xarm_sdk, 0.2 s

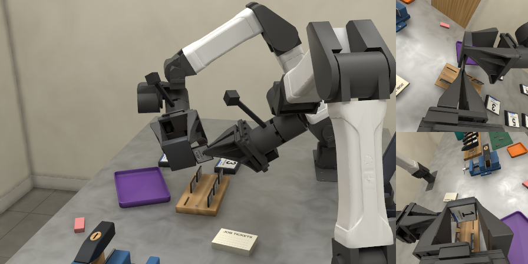R 398 -30 154, -23 86 -46, 96 12 -24, 54. L 331 -40 135, 83 0 -56, 16 -95 25, 3. Camera 189 864 512, 17 -92 -34, -99 -17 -3
right.set_servo_cartesian([397.8, -29.6, 154.2, -152.1, -58.6, 73.1])
right.set_gripper_position(617)
left.set_servo_cartesian([330.9, -40.3, 135.5, 155.9, -52.3, 29.2])
left.set_gripper_position(30)

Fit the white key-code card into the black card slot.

right.set_servo_cartesian([397.7, -29.3, 154.3, -152.1, -58.6, 73.1])
right.set_gripper_position(502)
left.set_servo_cartesian([332.6, -38.8, 141.3, 157.0, -52.5, 28.9])
left.set_gripper_position(0)
